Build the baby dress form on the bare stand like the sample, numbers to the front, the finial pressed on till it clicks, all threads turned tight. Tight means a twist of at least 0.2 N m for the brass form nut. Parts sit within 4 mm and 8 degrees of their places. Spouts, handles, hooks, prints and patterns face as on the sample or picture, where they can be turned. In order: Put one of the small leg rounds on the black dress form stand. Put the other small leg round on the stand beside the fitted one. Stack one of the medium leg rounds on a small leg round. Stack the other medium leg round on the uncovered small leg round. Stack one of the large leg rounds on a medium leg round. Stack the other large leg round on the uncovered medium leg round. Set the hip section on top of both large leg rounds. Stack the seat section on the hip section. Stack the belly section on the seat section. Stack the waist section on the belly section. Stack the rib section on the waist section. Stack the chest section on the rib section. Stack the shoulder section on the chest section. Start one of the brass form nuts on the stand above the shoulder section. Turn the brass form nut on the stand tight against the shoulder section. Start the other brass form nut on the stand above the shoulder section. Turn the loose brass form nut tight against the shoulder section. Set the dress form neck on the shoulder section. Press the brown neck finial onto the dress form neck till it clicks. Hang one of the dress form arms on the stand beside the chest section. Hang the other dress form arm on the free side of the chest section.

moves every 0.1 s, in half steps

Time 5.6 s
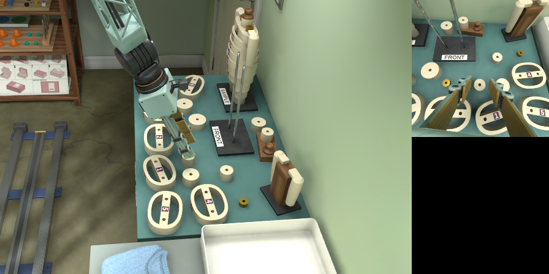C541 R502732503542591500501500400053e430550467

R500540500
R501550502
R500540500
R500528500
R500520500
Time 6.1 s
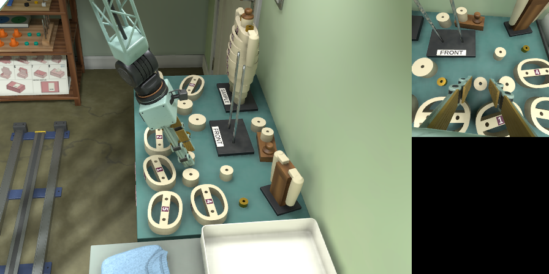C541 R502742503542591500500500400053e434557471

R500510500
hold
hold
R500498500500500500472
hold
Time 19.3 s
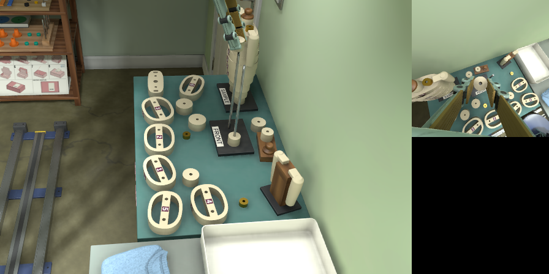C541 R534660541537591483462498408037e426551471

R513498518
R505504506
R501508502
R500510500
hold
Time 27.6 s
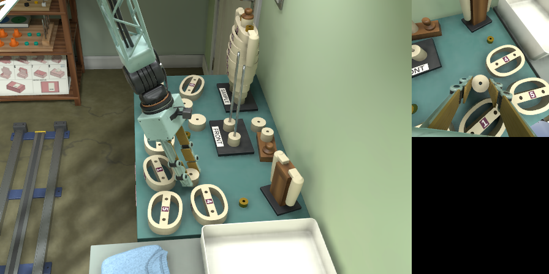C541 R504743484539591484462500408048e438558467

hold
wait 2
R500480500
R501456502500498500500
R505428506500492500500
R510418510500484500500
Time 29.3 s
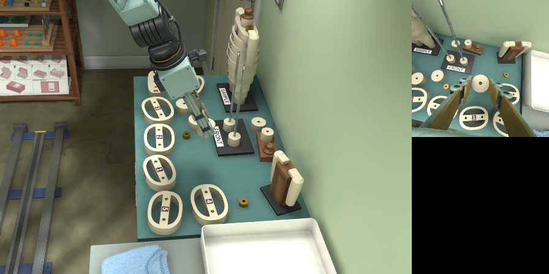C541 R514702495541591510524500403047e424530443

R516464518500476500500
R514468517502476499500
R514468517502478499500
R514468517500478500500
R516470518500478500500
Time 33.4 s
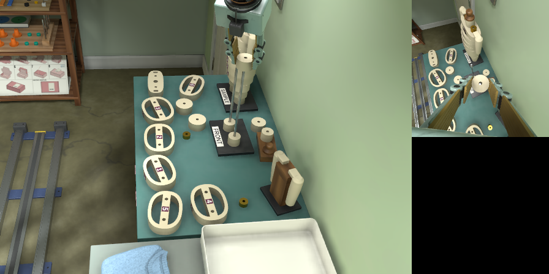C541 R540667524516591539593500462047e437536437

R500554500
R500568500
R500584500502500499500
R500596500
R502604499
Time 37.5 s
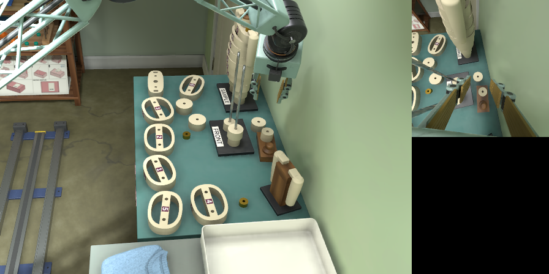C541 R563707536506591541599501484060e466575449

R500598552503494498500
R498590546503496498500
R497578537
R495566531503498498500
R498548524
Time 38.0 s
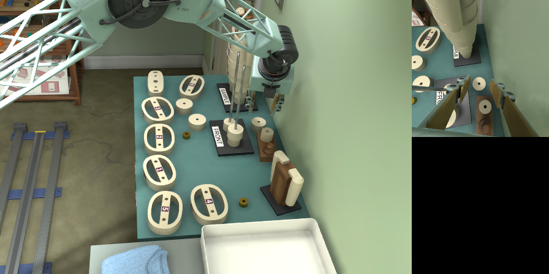C541 R563727547505591542599501488060e471592457

R497538517
R498524511
R497514507
R500506503
hold
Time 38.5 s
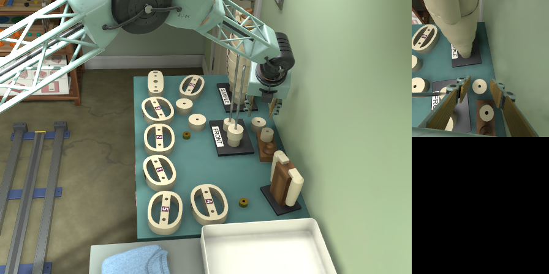C541 R563732549505590542599500488060e472596459

hold
R500516500
R500532500
R500538500
R500530500
R500520500
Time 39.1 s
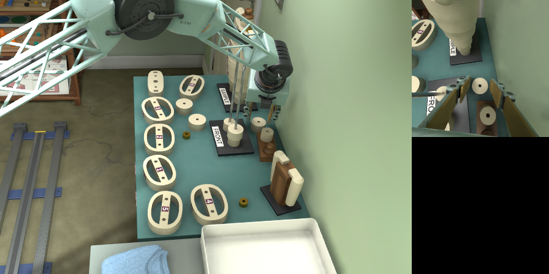C541 R563738549505590542599500488060e473599460

R500516500
R500508500
hold
hold
R500498500499500498475
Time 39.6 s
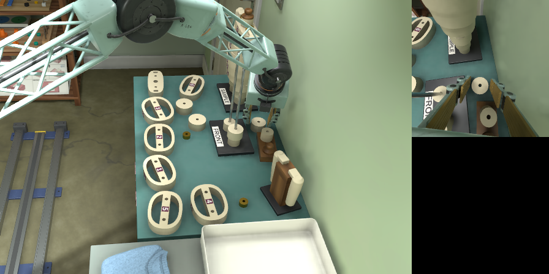C541 R563741549505590542599500488060e473601460

hold
hold
hold
hold
R499502498
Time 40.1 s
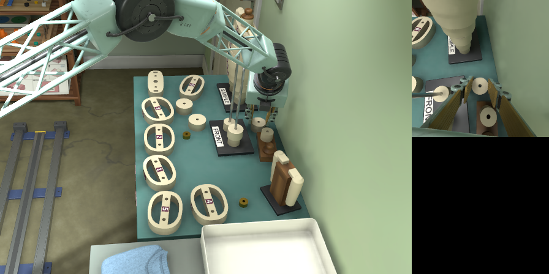C541 R563740549506591542599499488045e473600461

hold
hold
R504482502
R508460501
R508428501498500501500
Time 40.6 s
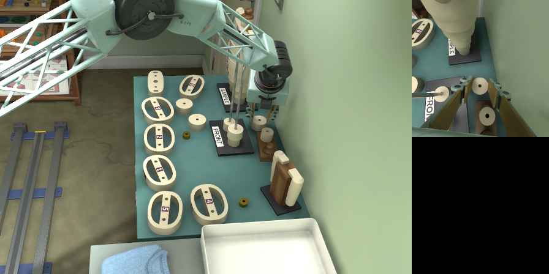C541 R563737549506590542599499488045e473598460

R508412501
R503400500
R498394501
R494390499
R489390498501502502500
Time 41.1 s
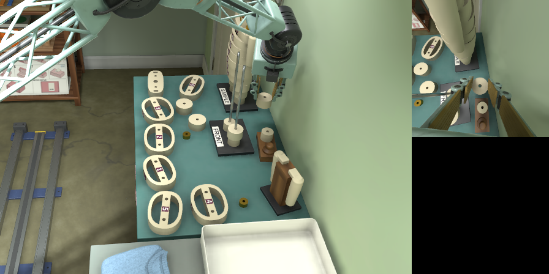C541 R564711549506591542599499487045e467585457

R486400498500512503500
R486412498498524501500
R486428498498534501500
R488438497500538500500
R488442497500538500500
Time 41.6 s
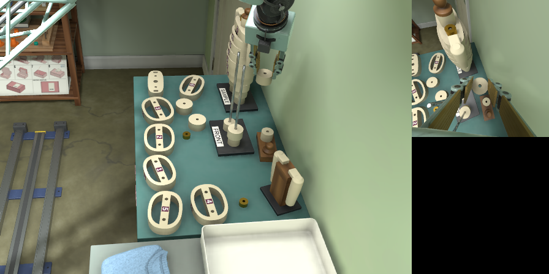C541 R560689548515590540594500465045e457567454

R486442498497536500500
R483444497497536500500
R485444496497538500500
R485444496498538501500
R483442497498538501500
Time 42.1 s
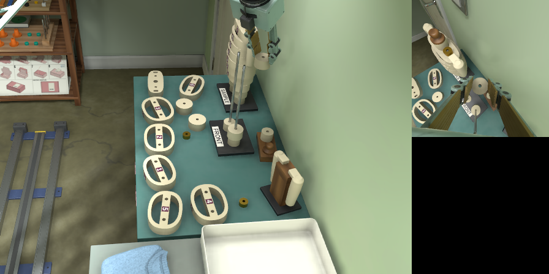C541 R556674547527590533576501435045e445553454

R482444496497538500500
R479444495497538500500
R479446495497538500500
R479446495498538501500
R476446495498538501500
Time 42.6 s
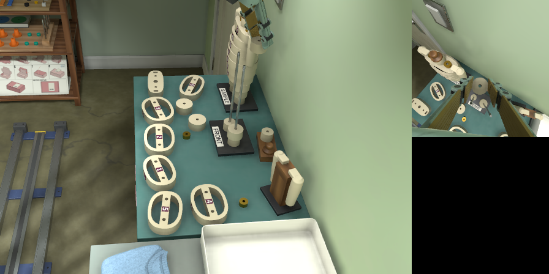C541 R551659546537590522550501413045e434545456

R474446494497538500500
R471450494497538500500
R469454495497538500500
R465462493498536501500
R463476493498532501500
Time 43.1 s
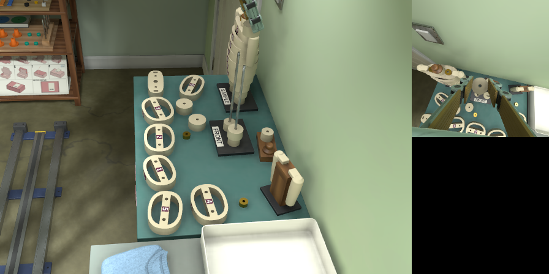C541 R543646544542590509518501402045e425540458

R470498492498526501500
R476520495498520501500
R486540498498514501500
R490548497498510501500
R494546499
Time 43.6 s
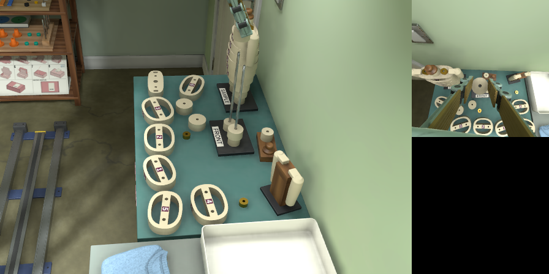C541 R538652543542591501501500400045e423541462

R497540500
R498524501500500500500
R498512501
hold
R500502500
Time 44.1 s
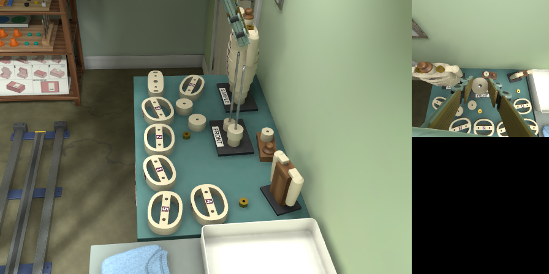C541 R537658543542591500500500400045e424542463

hold
hold
R500508500
R500516500
R500520500
R500514500
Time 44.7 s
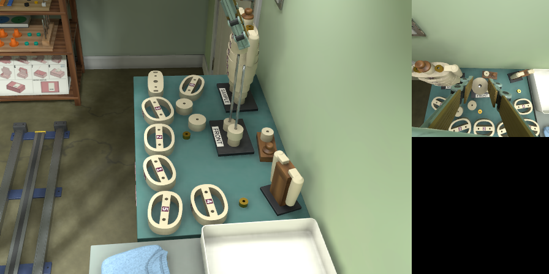C541 R537661543542591500500500400045e424543463

R500510500
R500510500
R500510500
R500506500
R500504500
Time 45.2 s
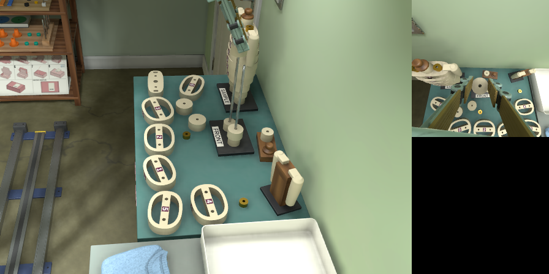C541 R537663543542591500500500400045e425544464

hold
hold
hold
R500514500
R500532500
R502554499
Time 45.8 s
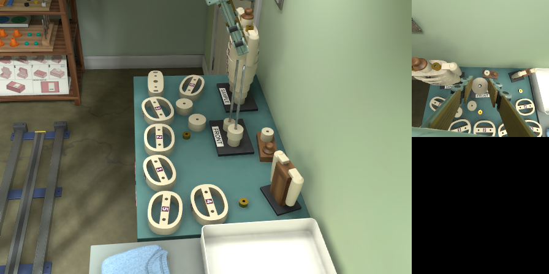C541 R537666543542591500500500400045e425545465

R500568500
R500584500
R500596500
R500602500
R500602500
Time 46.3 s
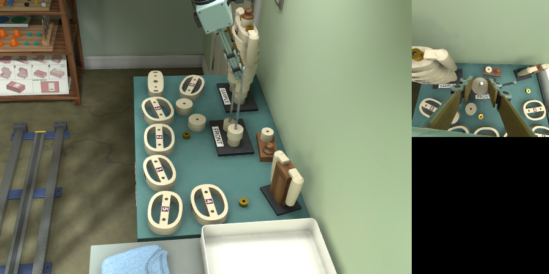C541 R538689543542591500500499400045e431553470

R498602501
R500604500
R500602500
R499600498
R498588501
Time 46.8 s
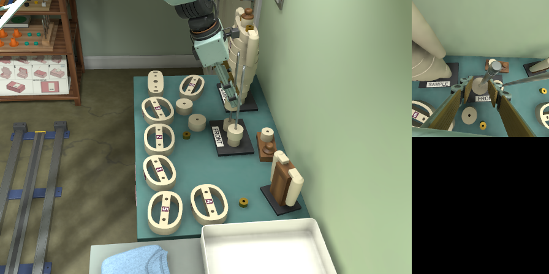C541 R538716543542591499500499400045e437566477

R498572501
R499550498
R500536500
R500520500
R500512500500500500514
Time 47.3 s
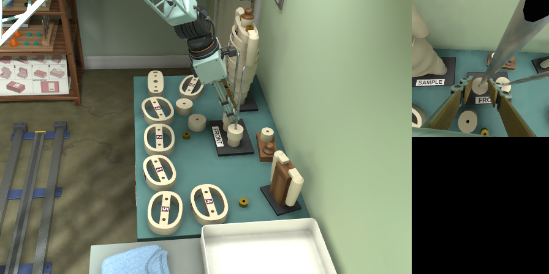C541 R537729543542591500500500400045e440573480

hold
hold
hold
hold
hold
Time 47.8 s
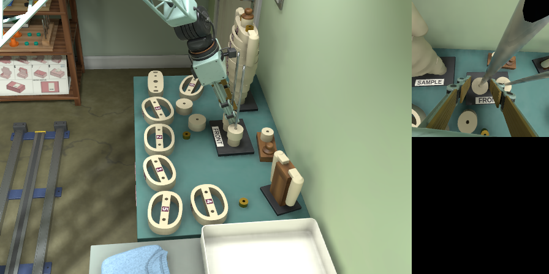C541 R537729543543591500500500400059e441573480

R484490502
R468480503
R447470509500492500500
R436472517500484500507
R427480525498478501500
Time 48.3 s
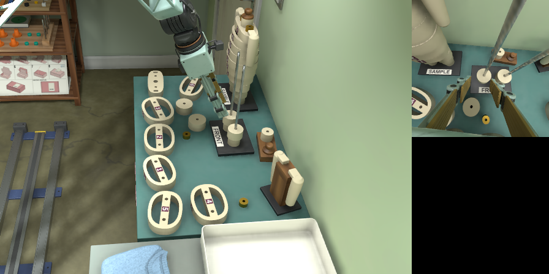C541 R526724545543590504508500400059e434566480

R427488535500470503513
R432500542500466503500
R436504544500466503500
R437514550500466503500
R440520551500466503500
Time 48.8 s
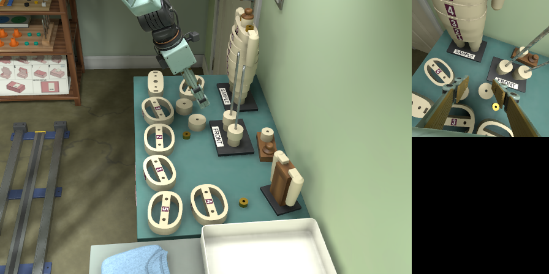C541 R508724557540590515537499407072e426560482

R445524550501470502500
R449528549501476502500
R460530541501486502500
R472526533
R481518518
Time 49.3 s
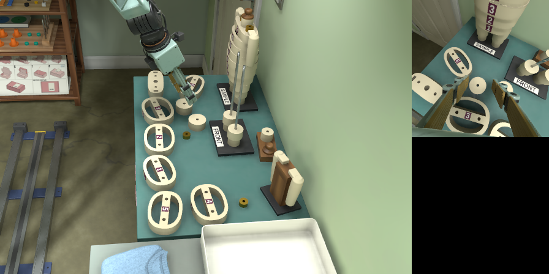C541 R498731568537590521550499413072e422564488

R491512509
hold
R500502500
hold
hold
hold
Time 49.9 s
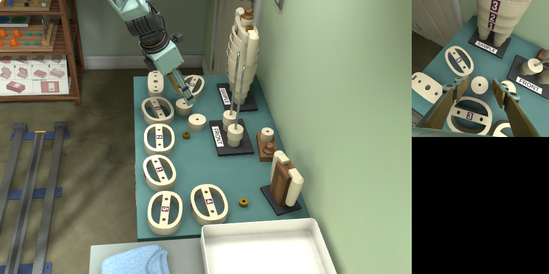C541 R497732569537591521550500413072e422565489

R500520500
R500542500
R500552500
R500542500
R500528500
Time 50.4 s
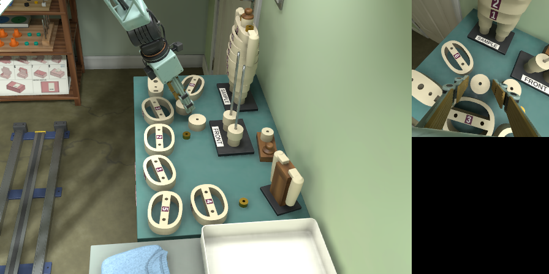C541 R497741569537591521550500413072e424571492

R500520500
hold
hold
hold
R500500500500500500473
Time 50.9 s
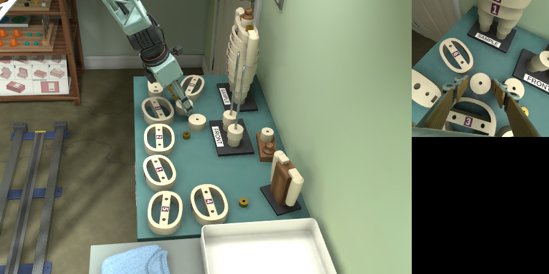C541 R497743569537590521550500414072e424573493

hold
hold
hold
hold
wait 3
R500480500
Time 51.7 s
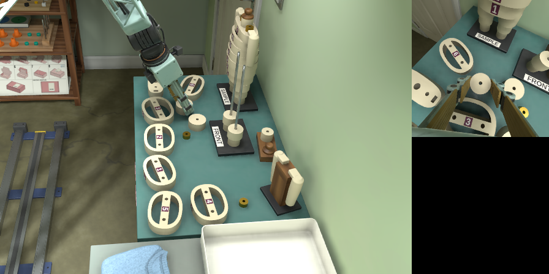C541 R497743569537591521550500413058e424573493

R502456499
R502426496498504501500
R506410495498510501500
R509396491498520501500
R515390489500528500500
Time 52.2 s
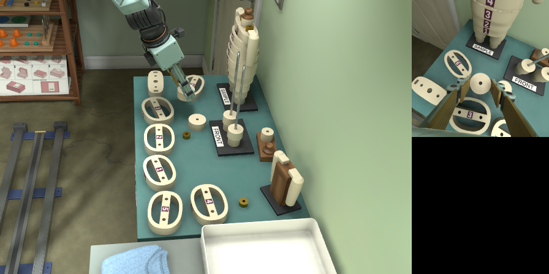C541 R498724568538591519544500410058e420561487

R522388486500532500500
R527390483498532501500
R532392479497534500500
R540394476499534498500
R546398472499534498500
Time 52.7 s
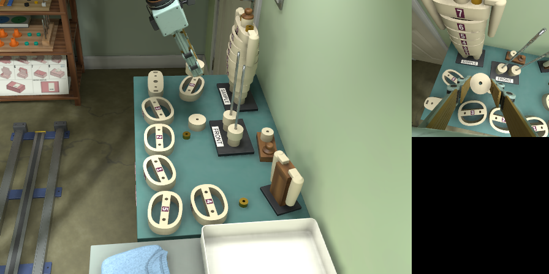C541 R505696563541591508516501401058e415549479

R551400468499532498500
R556406465499532498500
R562410463498534497500
R568416458498534497500
R573422455498532497500
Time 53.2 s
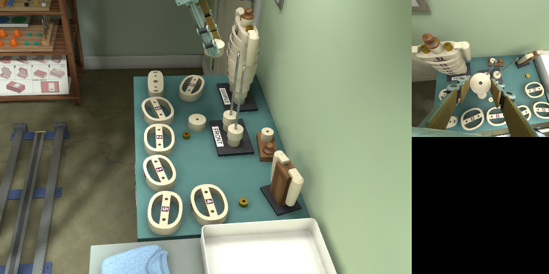C541 R520671553541591495487501401058e418546473

R575436453498524497500
R570448457498516497500
R554468466498508497500
R535486477
R517500490
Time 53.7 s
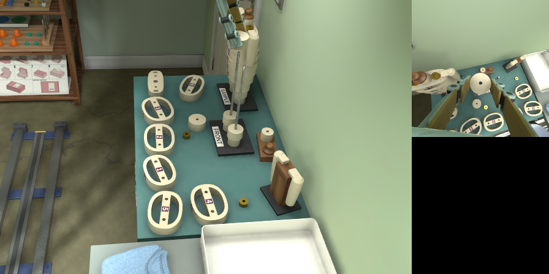C541 R535660543540591489475500403058e425548469

R506504498
R502508499
R500508500
R500506500
hold
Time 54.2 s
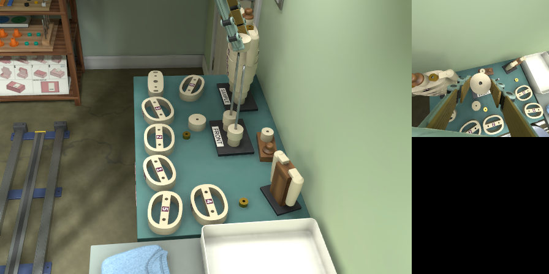C541 R536661543542590489475500403058e425548470

hold
R500510500
R500518500
R500520500
R500514500
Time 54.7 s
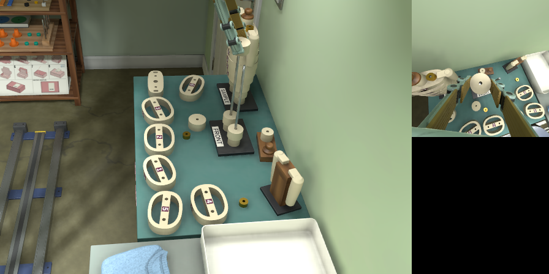C541 R536664543541590489475500403058e426549470

R500508500
R500508500
R500508500
R500508500
hold
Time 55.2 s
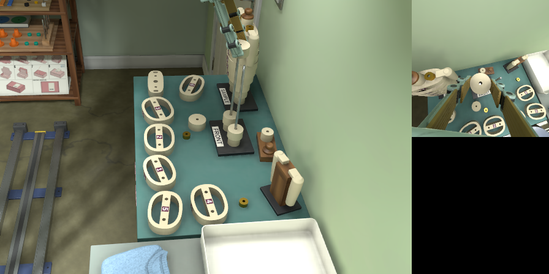C541 R536667543541590489475500403058e426550471

hold
hold
R500516500
R500534500
R501556502
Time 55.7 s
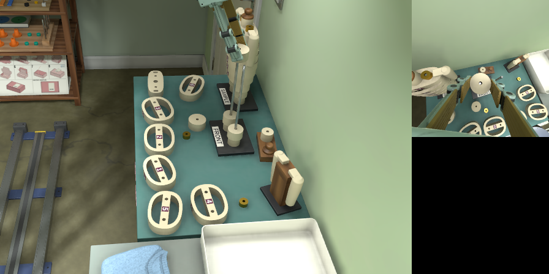C541 R536671543541590489475500403058e427551471

R500570500
R500590500
R500606500
R501608502
R500610500
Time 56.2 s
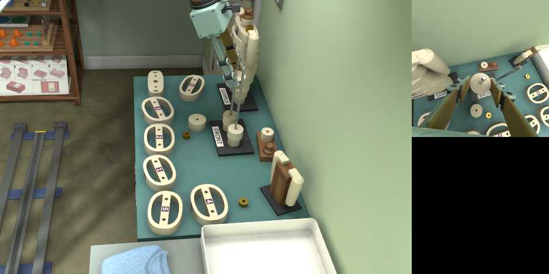C541 R536696543541590488474499403058e431560477

R498608501
R498606501
R499594498
R500576500
R500552500
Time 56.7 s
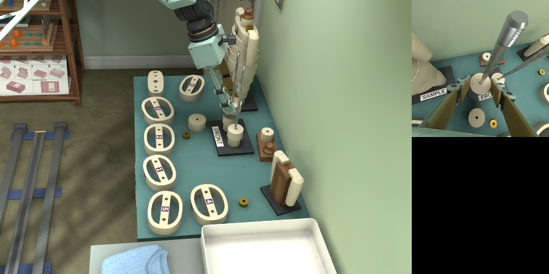C541 R536721543542590489474499403058e437572483

R500536500
R499524498
R500514500501500502514
hold
hold
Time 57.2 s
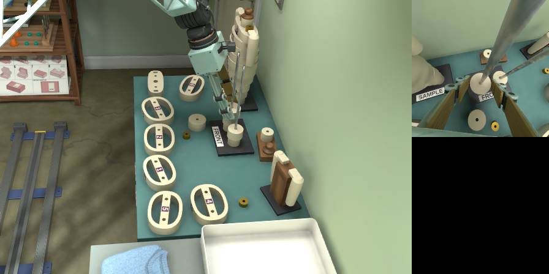C541 R536725543541591489475500403072e439576484

hold
hold
hold
R482488503
R464478509500498500500
R445470513500490500500
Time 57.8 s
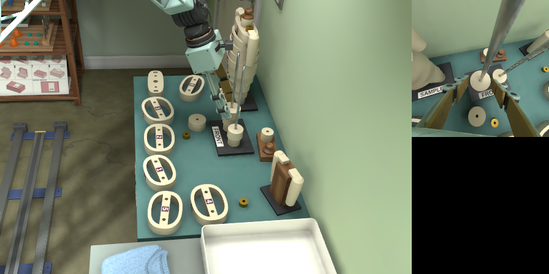C541 R532723544541591490475500403072e436573484

R437476516500478500500
R433490514500468500500
R432502512498464501500
R440522509500464503500
R450532506500468503500
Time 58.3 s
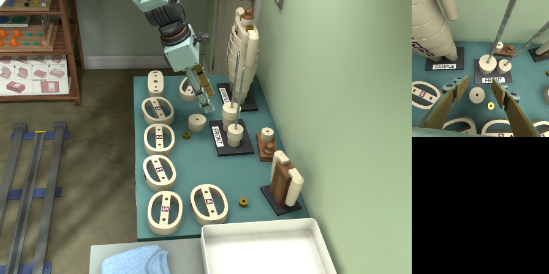C541 R516722548544590501502500400072e427562482

R462542503500478503500
R470544502500488503500
R481538501
R490526500
R494514499
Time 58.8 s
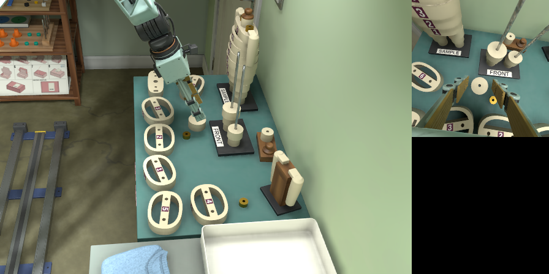C541 R509731548543590506513500401072e426564485

R497508500
hold
hold
hold
R500520500
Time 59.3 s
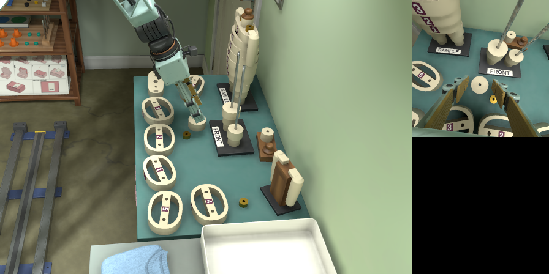C541 R509732548542590506513500401072e426564485

R500542500
R500550500
R500540500
R500528500
R500522500
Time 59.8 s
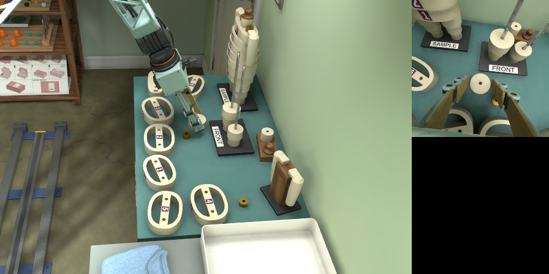C541 R509742548542591505513500401072e429571488

R500508500
R500502500
hold
R500500500500500500473
hold
hold
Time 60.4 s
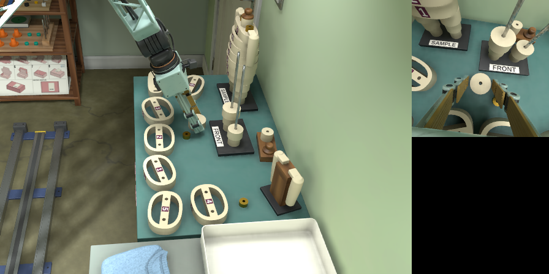C541 R509744548542590506513500401070e430572489

hold
hold
hold
hold
hold
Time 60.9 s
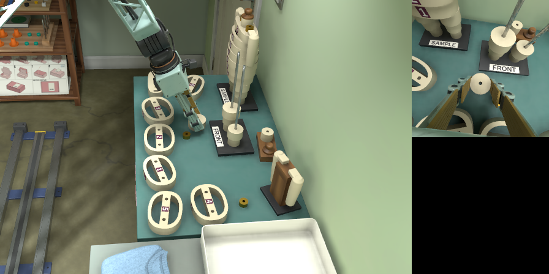C541 R509743548542590506513500401055e429572489

R497482502
R494460505500498500500
R490430507501494502500
R490416507500488503500
R491408504498478501500
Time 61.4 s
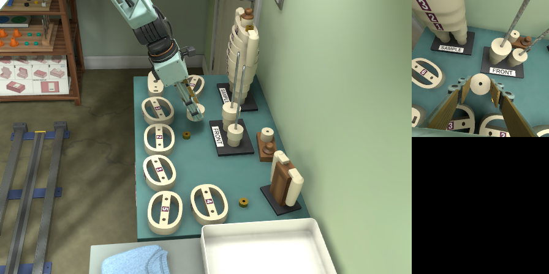C541 R507731550542590508518500402054e425563484

R494408502498468501500
R502410499500464500500
R506414498501466502500
R508424494500468503500
R511430492500470503500
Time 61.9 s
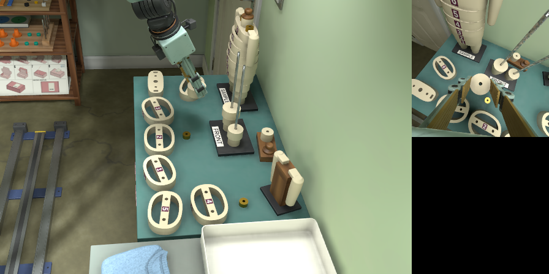C541 R507708549538590519546500411054e421547471

R513436491501472502500
R516438488500472500500
R518440487500472500500
R521440485500474500500
R524440482501472502500
